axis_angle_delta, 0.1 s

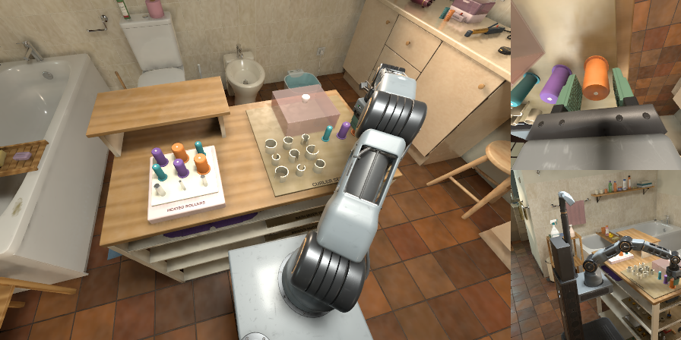R 522 -370 60, 0 1 -100, 3 -100 -1, 50. Base. Camera 11 152 620, 56 -12 -82, -20 -98 0

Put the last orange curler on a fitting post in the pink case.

position: -0.1 0.0 -0.4
base: 0.0 0.0 0.0
